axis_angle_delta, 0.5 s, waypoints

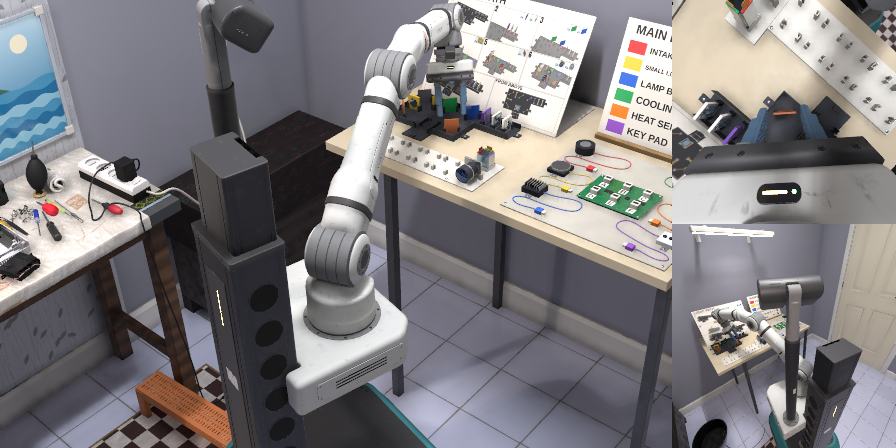R 589 289 867, -19 -34 -92, -87 50 0, 46. Base. Camera -692 -1308 1968, 41 71 -57, 84 -54 -7

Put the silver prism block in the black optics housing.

position: -0.8 -3.0 1.3; rotation: -0.03 0.02 1.00 23.8
base: 0.0 0.0 0.0
